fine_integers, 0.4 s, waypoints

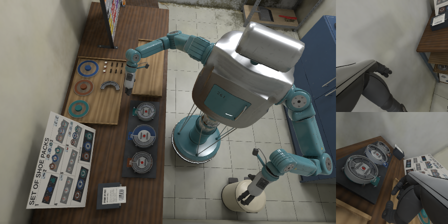R 251 -521 97, 8 -2 -100, 95 31 7, 9, tips 18 30 106, 18 64 108, 7 43 74. L 445 251 270, 0 0 -100, -100 0 0, 96, tips 15 12 123, 21 -106 124, 4 -106 125. Base. Camera 724 -82 1176, -40 -14 -90, -52 85 9
25112,-52093,9661,17976,24807,472,912,1755,2973,10598,1770,6430,10786,663,4340,7426,44523,25123,27010,22216,-22209,14,9600,1522,1199,12310,2117,-10567,12424,411,-10620,12530,0,0,0

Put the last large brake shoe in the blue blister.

23100,-68005,6044,18424,25426,37,842,1748,3052,10597,1770,6330,10786,662,4349,7450,44533,25118,26993,22219,-22209,0,9600,1522,1199,12310,2117,-10567,12424,411,-10620,12530,-2,-9,-1
